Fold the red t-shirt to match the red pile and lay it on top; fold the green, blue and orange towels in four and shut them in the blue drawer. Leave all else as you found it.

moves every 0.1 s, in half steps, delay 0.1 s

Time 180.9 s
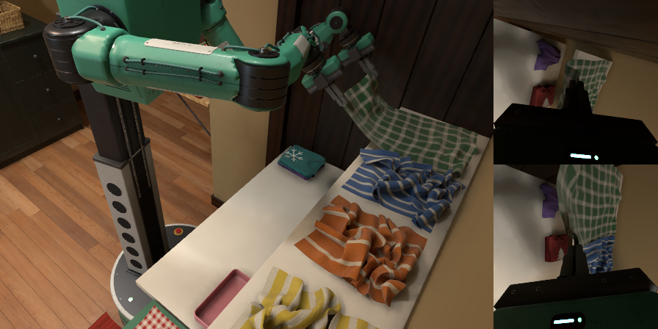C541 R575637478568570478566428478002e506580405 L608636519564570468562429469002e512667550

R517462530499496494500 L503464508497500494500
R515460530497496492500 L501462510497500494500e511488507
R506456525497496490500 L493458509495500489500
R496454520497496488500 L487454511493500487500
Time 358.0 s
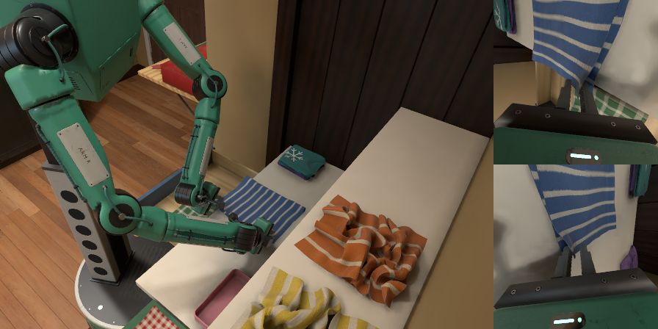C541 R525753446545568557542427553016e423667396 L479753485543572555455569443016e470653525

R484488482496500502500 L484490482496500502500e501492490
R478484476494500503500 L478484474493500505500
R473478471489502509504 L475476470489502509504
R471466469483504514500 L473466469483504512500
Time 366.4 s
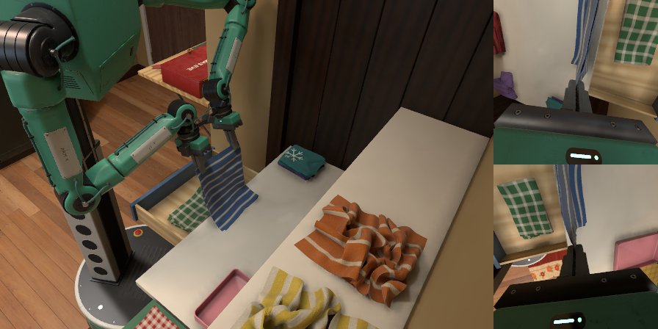C541 R463703474521597486580475445003e385681426 L489702506527593476430536561003e494602596

R442472519509500513500 L442472519509500511500
R442478521509500513500 L442480523509500511500
R444486523507500511500 L444486523511500511500
R446496523505500511500e464498525 L446494521511500513500
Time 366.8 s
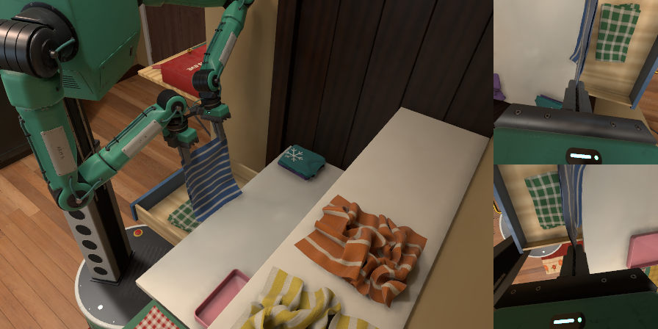C541 R449698479511599493582487444003e378681429 L476698512518597484427525564003e493602599

R447502525505500509500e461496527 L448500523511500513500
R445506529505500509500 L445506529511500513500
R445508531505500509500 L441510531511500513500e484526517
R445510533505500507500 L443510531511500511500e480534520
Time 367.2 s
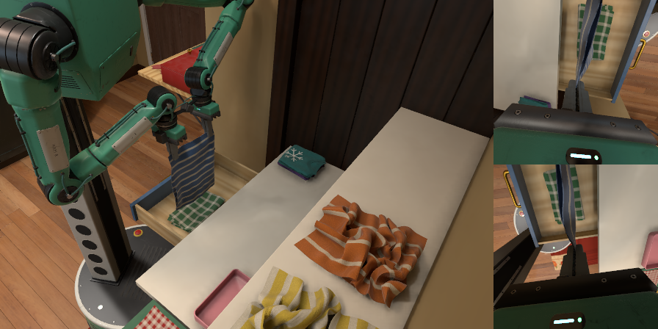C541 R439699485505600496582493444003e370680434 L465699518510599490425514565003e491605601

R449512531505500507500 L447512531511500511500
R451516530505500507500 L453514532511500513500
R457518528504500504500 L459518528511500511500
R463520527504500504500 L462520525509502509500e485524511
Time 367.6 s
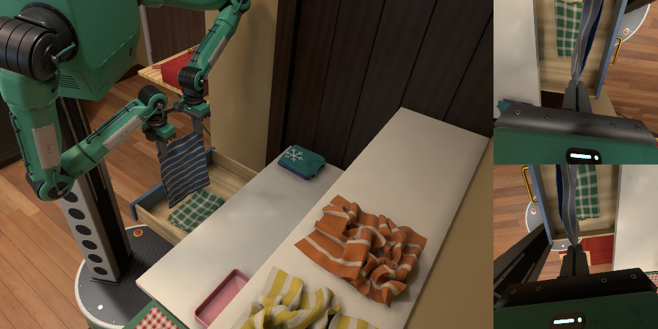C541 R429703492502600499582498443003e362679436 L455702525502600498425502566003e489609603

R466524523504500504500 L464524523509500509500e478534518
R468528523504500504500 L466528523507500509500e481530514
R468532521504500504500 L470530523507500509500
R474530518 L474530518507500507500
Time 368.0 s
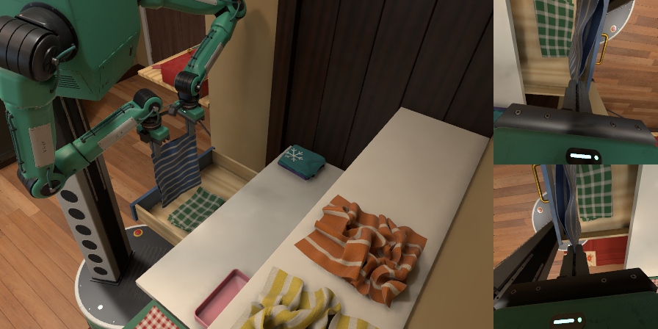C541 R422710498498600502582503444003e357678437 L448710531494600505425493566003e485615605

R483518508502500502500 L483518508
hold
hold
hold
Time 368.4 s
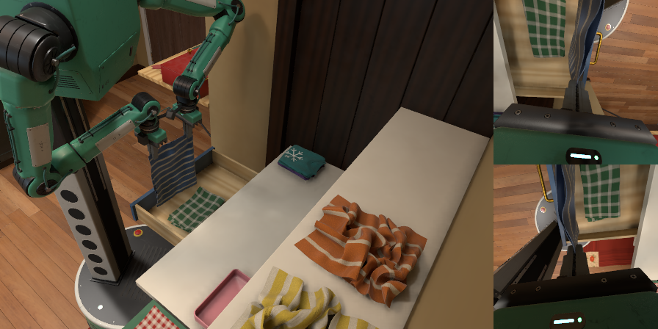C541 R420712499497600502582504444003e355677437 L446711532494600506425491566003e484617605

hold
hold
hold
hold
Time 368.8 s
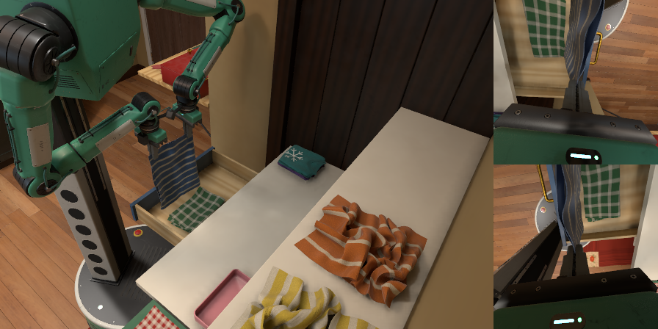C541 R420711499497600502582504444003e355677437 L446711532494600506425491566003e484617605

hold
hold
hold
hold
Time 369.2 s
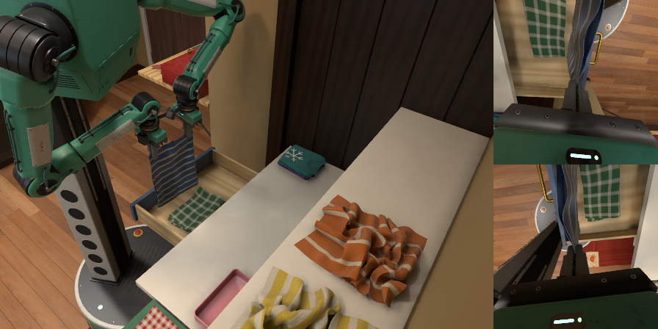C541 R420711499497600502582504444003e355677437 L446711532494600506425492566003e484617605

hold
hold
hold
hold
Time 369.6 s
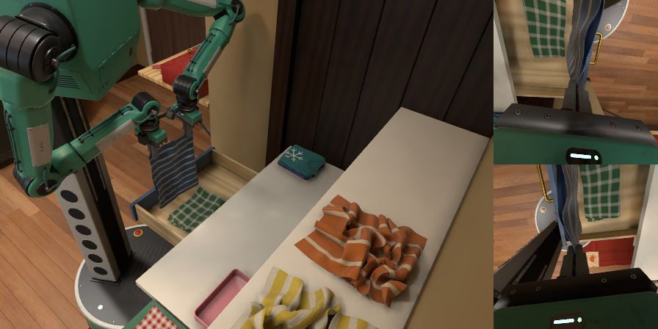C541 R420711499497600502582504444003e355677437 L446711532494600506425492566003e484617605

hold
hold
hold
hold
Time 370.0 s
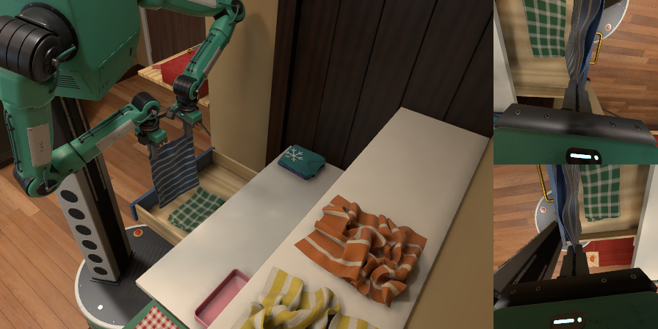C541 R420711499497600502582504444003e355677437 L446711532494600506425492566003e484617605

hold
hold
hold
R500516496500500498500 L500518496504500504500
R505534494498500498500 L503536494505500507500
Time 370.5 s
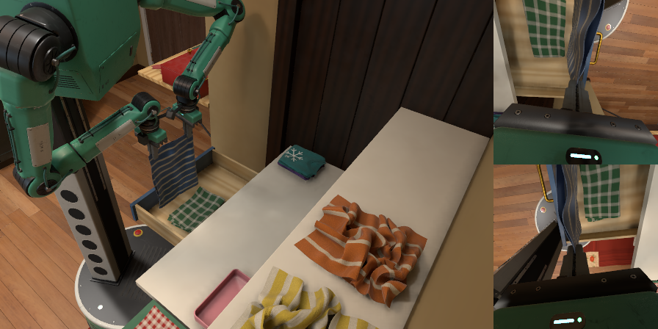C541 R420712499497600502582503444003e355677436 L446712532493600506425491566003e485618604

R509536491498500498500 L507538491505500507500
R511528487 L511532489
R518524484498500496500 L518526484
R522520480497500494500 L522522478
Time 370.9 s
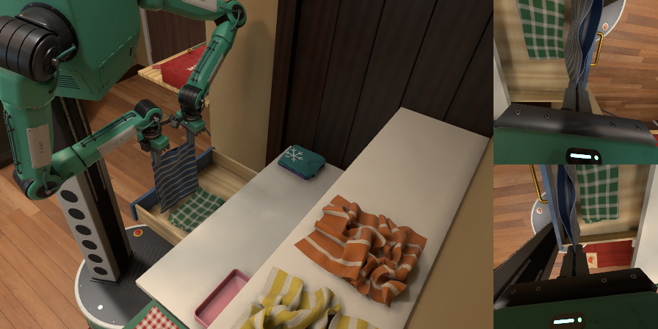C541 R423719497499600501582501443003e357678434 L449720530489599509426486566003e486621599

R528518475497500494500 L528518477
R531516471497500494500 L533516473496500498500
R533516471497500494500 L535514469495500493500
R535516469495500493500 L535514469493500489500
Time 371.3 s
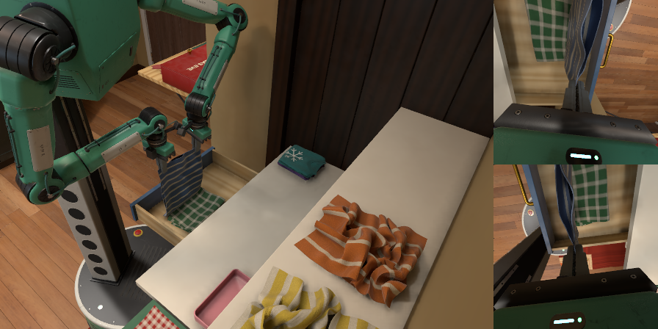C541 R430724492504600498582496444003e360679430 L456724524491599507425488566003e487622595

R537520467495500491500 L539518467489500487500e503506484
R539526466493500489500 L541524466487500487500
R541530466493500487500 L541528466487500485500
R543534466493500487500 L541534466488500483500
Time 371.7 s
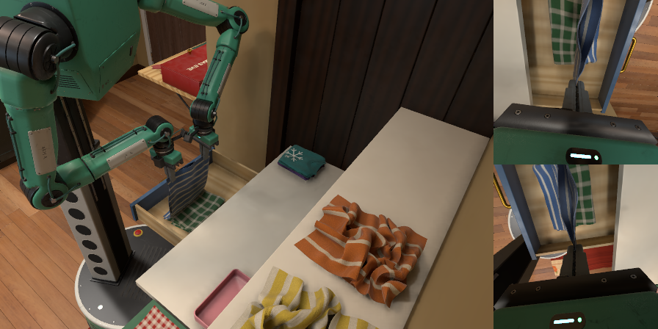C541 R439729485510599493582487444003e365680426 L465729517500600499425500566003e488625592

R543540466493500487500 L543538466486500483500
R546546464491500487500 L545542466486500483500
R544548464491500489500 L543544466486500483500
R541548466493500487500 L541544468486500483500
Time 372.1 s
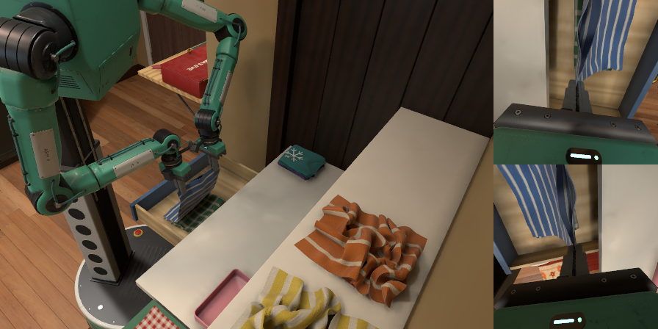C541 R450740476520597486580476445003e370680422 L476740508513598488426518565003e485632589

R539550469493500487500 L539548469486500483500
R535546473493500489500 L535544473487500485500
R520528484 L520526484
R505508494
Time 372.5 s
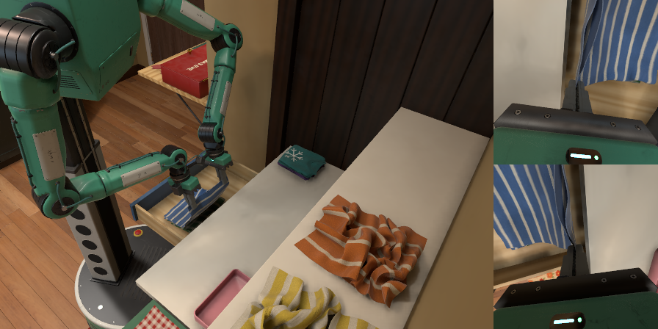C541 R457750470526595482578468447003e374681420 L483749503522595480428530563003e482638586

R498498500500500498500
L498498500
R498498500
hold
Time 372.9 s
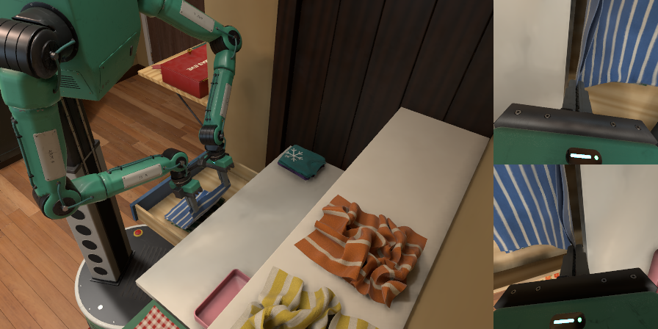C541 R458750470527595482578467447003e374681420 L483749503523595480429530563003e482638586

hold
R483502512 L481502512498500498500
R465506527 L463506527e484508525
R457510532 L455510534498500498500e479510528
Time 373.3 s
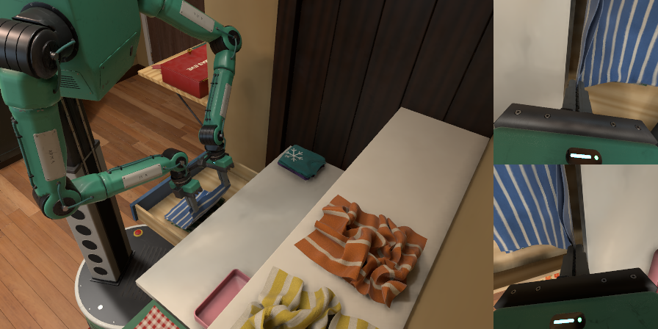C541 R456750472527595482578468447003e372681422 L481750505523595479429531563003e480639589

R457516532 L455512534498500498500e473514528
R457524530498500498500 L457520534496500496500e469518529
R455528532 L455526532496500496500e465522527
R455532532 L453530532496500496500
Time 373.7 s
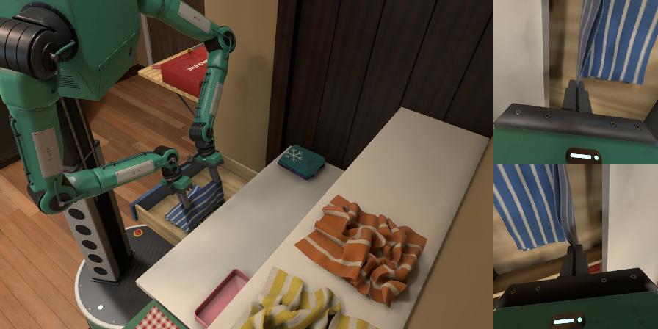C541 R446755479528594481578467447003e368680426 L471754512525594477429534562003e473643595

R457538532498500498500 L455534532496500496500
R457542528498500496500 L457538532496500496500
R461542529 L459540530498500496500
R464544525498500498500 L463542527498500496500
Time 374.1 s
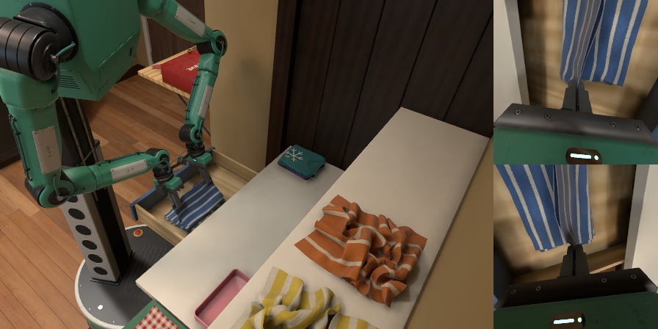C541 R437764487529594480577465447003e365680432 L462762520527593475430537561003e464649600

R466548525 L466546525496500496500
R472548521 L470550521496500496500
R479546514 L476546516
R487528507 L485528509498500498500
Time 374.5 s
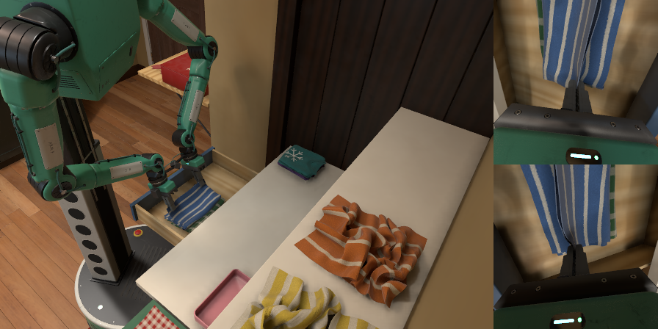C541 R430774492530593479577464447003e366680438 L455773525530592473431540560003e455655600

R496508502
hold
hold
R498498498
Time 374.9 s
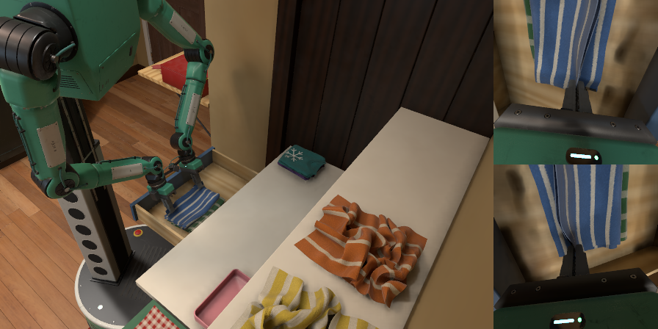C541 R430777493530593480577464447003e366680438 L454775526530591473431541560003e454656601

hold
R498498498500500500514 L498496498500500500514
R498494500 L498494498
R498494500500500500513 L498494500500500500515e508494497
R498494500 L498494500e508496499
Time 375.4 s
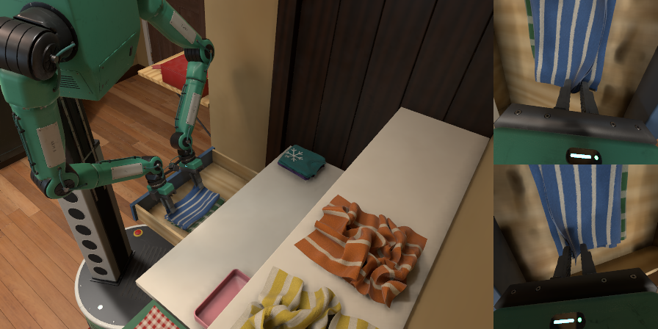C541 R429776493529593480577464447018e366680438 L454774526530591473431541560018e455655600

R496490502 L496490502
R489484505 L489482505
R483476508 L485476509
R481472510 L483472510
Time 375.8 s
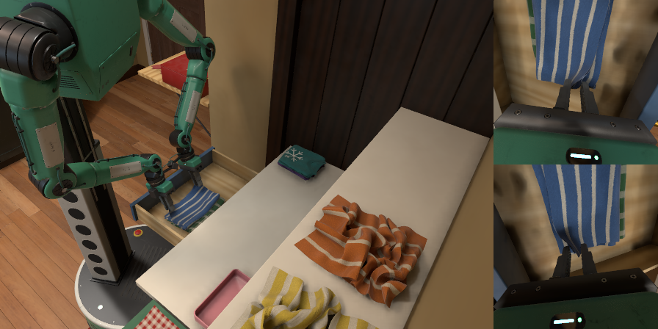C541 R428773494529593480577464447018e364679438 L452771527530591473431541560018e455653603

R481466512 L481466512502500500503
R481460512502500502500 L481458512502500502500
R485450511502500502506 L485448511502500502503
R489438505e481494488 L489438505e514468525
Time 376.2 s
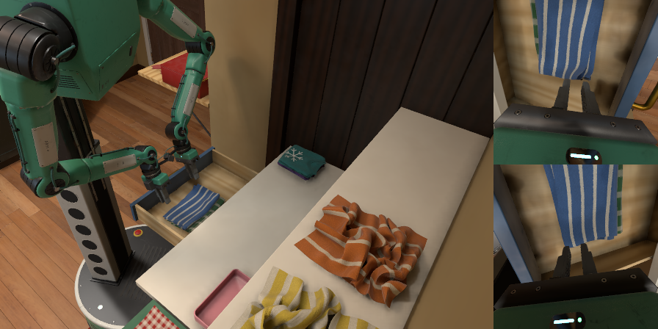C541 R424764497528594481578466447018e358678437 L449762530529592474431539561024e455648609

R501434494500500500517 L500436496502500500511
R516440479500500498500 L516444483
R527446470498500496500 L526452474
R529448469 L528454475500500502500
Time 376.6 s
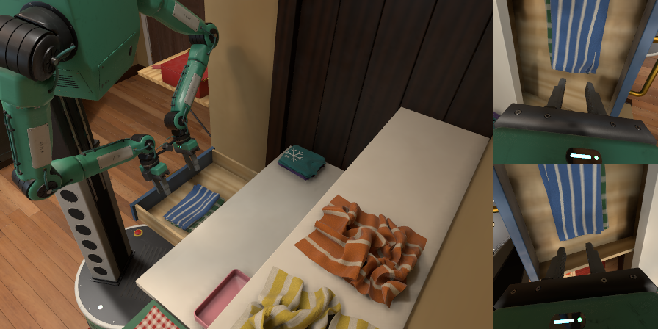C541 R427750494530593480577464447035e356678433 L452749527529592474431539561035e460643611

R527448468498502498500 L528454477
R525448468498502498500 L526454474502500500500
R520458476498500498500 L520464480502500500500
R509480489 L507482491
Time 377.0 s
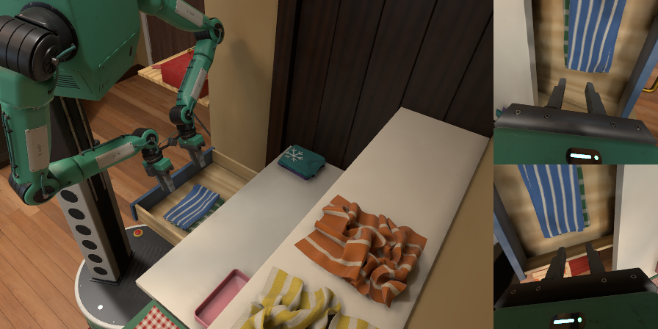C541 R433740488531593480577463447035e356678429 L458740522528593475430538561035e465639611

hold
hold
hold
hold
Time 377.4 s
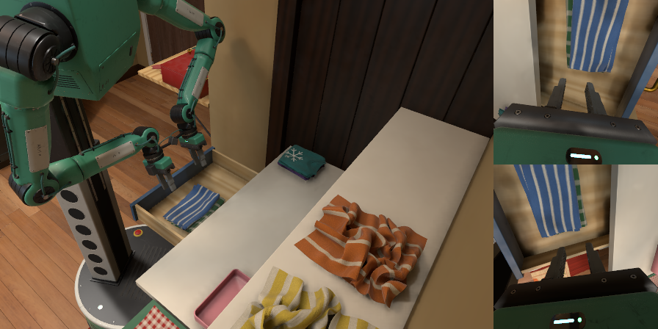C541 R433739487531593479576463447035e356678429 L458740522528593475430537561035e465638611

hold
R500500496
L498498498
R498500498
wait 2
R517476465498500496503 L519476468498500498503e524494482
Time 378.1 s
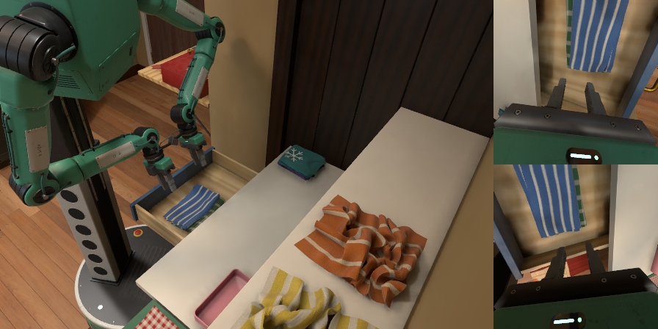C541 R433740487531593479576463447035e356678429 L458740522528593475430537561035e465638611

R536452433497498494506 L540452437496502496506
R541444422496498496500 L549444426496502496500
R541444422496500496503 L549442426496502496503
R541446427497500494500e519498450 L545442430496502496500
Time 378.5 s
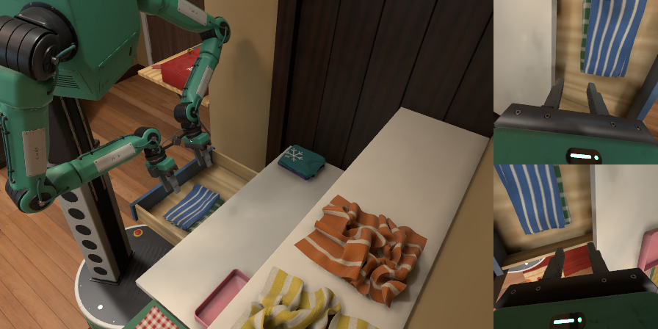C541 R441730473534591477576459449044e358678418 L467730510530591473432541561044e474636603

R541446429495498493503 L542444434496502496503
R541444429495498493500 L544444434494502495500
R543444430497500494503 L546444434494502495503e538480455
R542446434497500494500 L546444436497502494500e538478455
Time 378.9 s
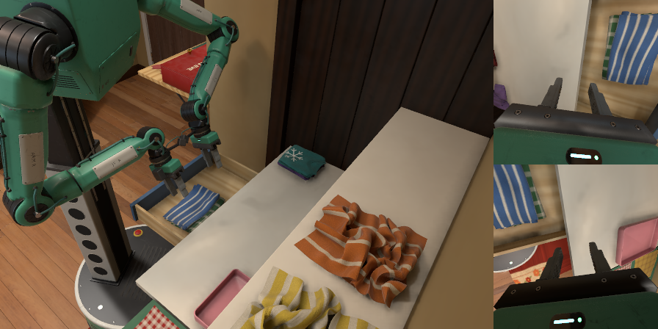C541 R451718458538589475574454451050e362677408 L477718495533589469434545560050e482633594

R540446435495500493503 L544444438497500494504e534478457
R542444438495500493500 L544444438494500495500
R542446440497500494503 L542446440494500495503
R542446442497500494500 L541444444496500496500
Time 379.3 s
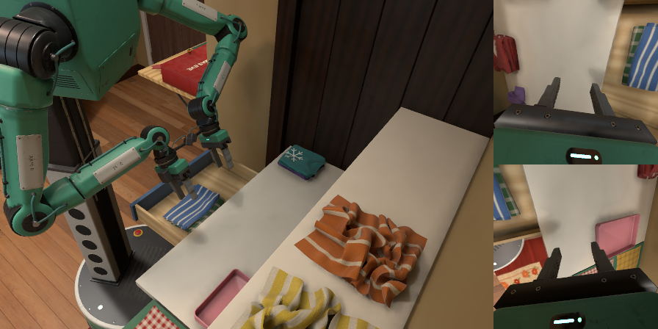C541 R460706444542586472572449453056e368675399 L487706481536587466436549559057e489628585

R541444446495500493504 L543442444497500494504
R541442446495502493500 L543440444495500493500
R541438448495502491504 L541438448494500495504
R539438451495500491500 L539436449494500495500
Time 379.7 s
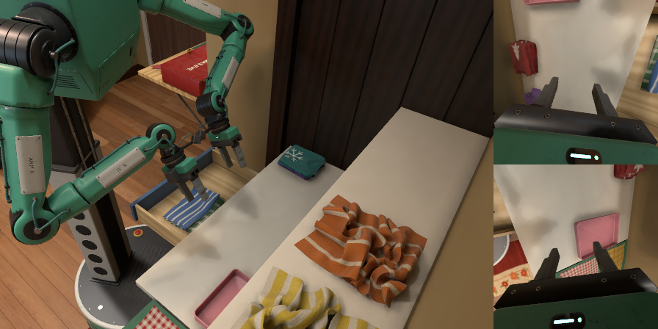C541 R470694431546583469569444454064e375674393 L497693468539584463438554558065e494623576

R539436451495500491505 L537436449495500493504e524468462
R539436451495502491500 L539436449495500493500e523464464
R539436451495502493503 L541434450495500493504
R538438453495500493500 L541436452495502493500
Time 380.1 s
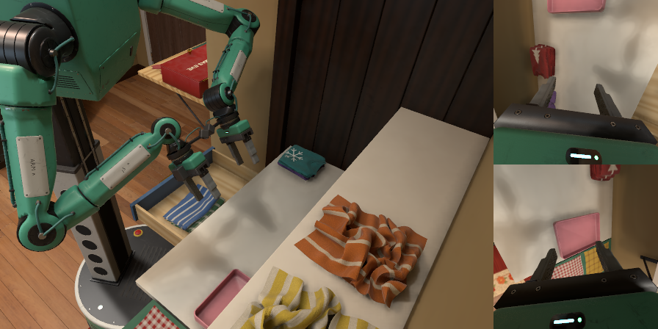C541 R479680420551579466565439456072e384672387 L506679457543581460441559555073e499615568

R538442457495500491500 L538442453494500495500
R540446458495502491500 L539446451494500495500
R542450456497502494504 L541450452495500493503
R544458456496500496500 L543458452494500495500
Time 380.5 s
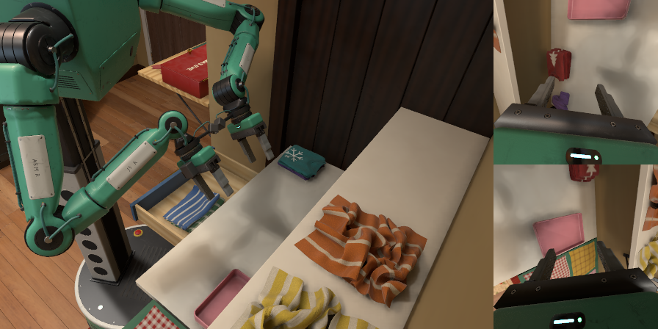C541 R488668410555575463562434457076e392669382 L515667446545578457443563553076e502610560

R544466456496500496500 L546464454496500496500
R546472458496500496500 L546472454496500496500
R546474458 L545476452494500495500e504486458
R546476458498500498500 L546478454494500495500
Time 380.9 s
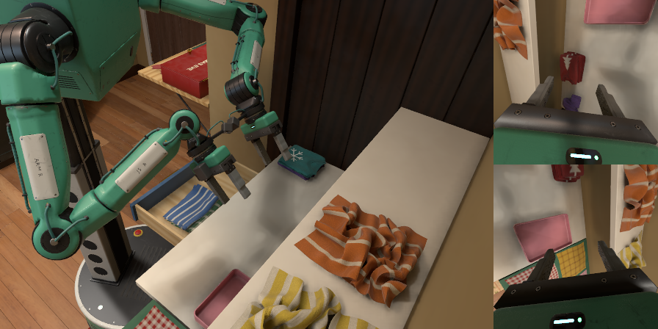C541 R500660398557573461560431459076e400665378 L527660433548575454445566551076e503607551

R546480458498500496500 L546478454496500496500
R548482458 L546482454496500496500
R548484458498500498500 L546486456496500496500
R548488460498500498500 L548490456496500496500
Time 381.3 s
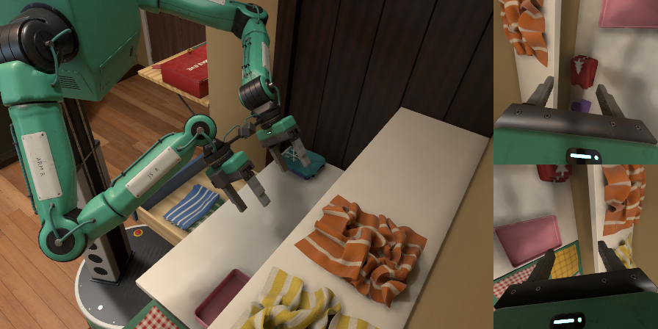C541 R512657388558571460559430460076e406661375 L538657422550572452447569550076e503605541

R544490464 L546490458496500496500
R526494478 L526494476
R506496497 L506496497
hold
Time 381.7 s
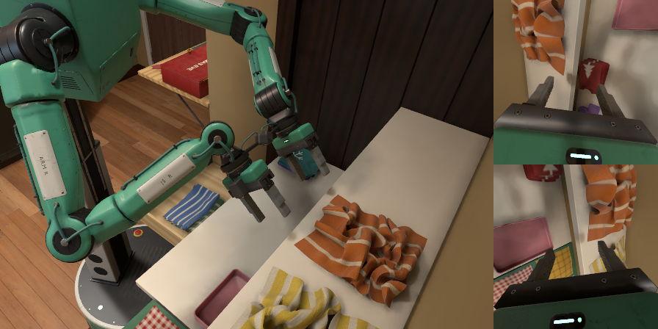C541 R518656382558571460558430460076e410659373 L545656416551571452448570549076e502604535

hold
hold
hold
R500500502
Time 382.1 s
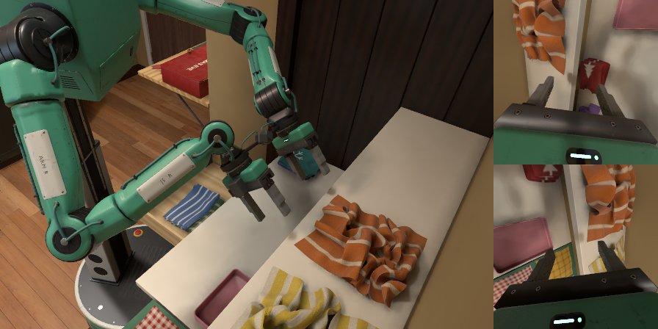C541 R518656383558571460558429460076e410659373 L545656416551571451449571549076e502605535

R497498506
L498498504
hold
hold
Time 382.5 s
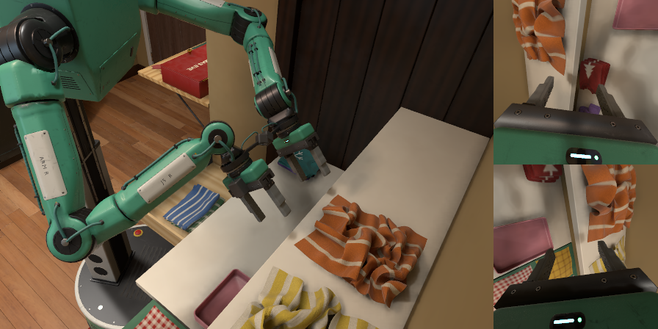C541 R518656383558571460558429460076e410660374 L545656416551571451449571549076e502605535

hold
R500498502e505486484
Re506462454
Re508444436
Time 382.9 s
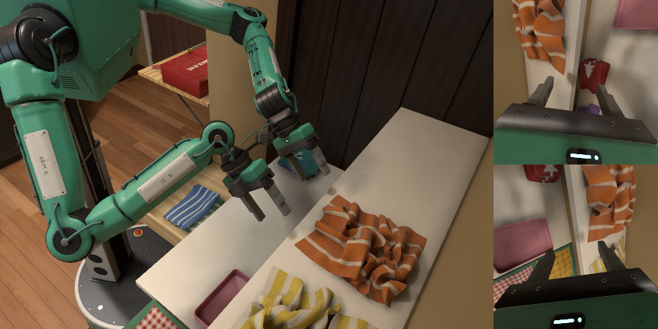C541 R518656383558571460558429460076e410656369 L545656416551571451449571549076e502605535

Re510436435
R498496504e512432439
Re513432445
Re514434453
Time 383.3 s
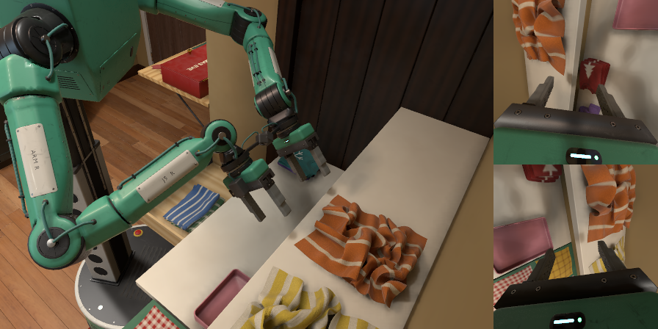C541 R518656383558571460558429460076e412641355 L545656416551571451449571549076e502605535

Re514434459
Re515434463
Re515440469 L498498504
R498498502500500500500
